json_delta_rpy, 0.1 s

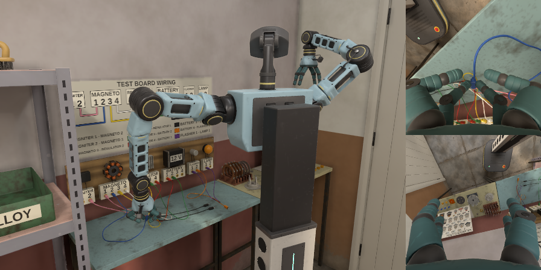R 265 -392 625, 0 0 -100, 0 100 0, 112, tips 19 -66 131, 19 66 131, -19 66 131, -19 -66 131. L 160 493 89, 33 -14 -94, 37 93 -1, 29, tips 19 23 109, 19 -23 109, -19 -11 133, -19 11 133. Base. Camera -946 686 692, 90 -37 -22, -38 -93 -1

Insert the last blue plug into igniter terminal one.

{"right": {"position": {"x": -0.4, "y": 0.0, "z": 0.1}}, "left": {"position": {"x": -4.5, "y": 21.2, "z": 5.1}, "rotation": {"roll": -0.2, "pitch": 0.0, "yaw": 3.6}, "grip": 0.27}}
